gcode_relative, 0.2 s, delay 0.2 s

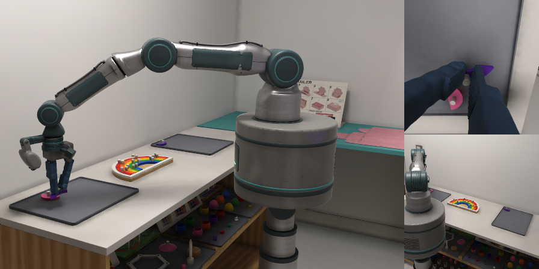R 733 231 826, -1 -1 -100, 61 79 -1, 10. Base. Camera 113 1530 1332, 11 -97 -23, -99 -12 2

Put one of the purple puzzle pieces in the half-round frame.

G91 G1 X-0.7 Y-0.3 Z0.0 A0.0 B0.0 C0.0 S7.7
